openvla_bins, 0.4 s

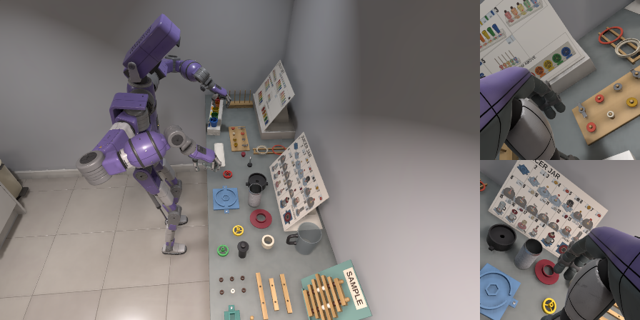R -140 34 1178, -4 69 72, 99 -4 9, 56, tips 15 11 124, 24 82 125, 6 82 126, -10 40 66. L -116 -331 1716, -4 69 72, -99 5 -11, 59, tips 15 -10 124, 23 -84 125, 6 -84 125, -10 -40 66. Base. Camera 2070, 4 -69 -72

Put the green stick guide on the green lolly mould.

128 128 128 128 128 128 148 128 128 128 128 128 128 128 128 128 128 128 128 128 128 128 128 128 128 157 128 128 128 128 128 128 128 128 128 128 128 128 128 93 128
